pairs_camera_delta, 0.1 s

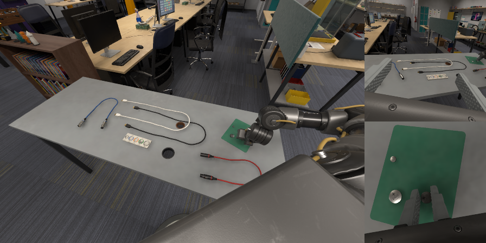R 340 88 740, 15 19 97, 96 22 -19, 19. L -595 116 325, 57 -57 59, 81 52 -28, 110. Base. Head -24 49. Camera 642, 0 -66 -75

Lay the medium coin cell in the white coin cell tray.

R: position x=-11 y=-10 z=-11 rotation rx=+0.0 ry=-0.5 rz=-0.6 grip=-3 | L: position x=-1 y=+0 z=+0 | base forward=+0 left=+0 turn_left=+0.0 | head pan=+0.2 tilt=+0.0
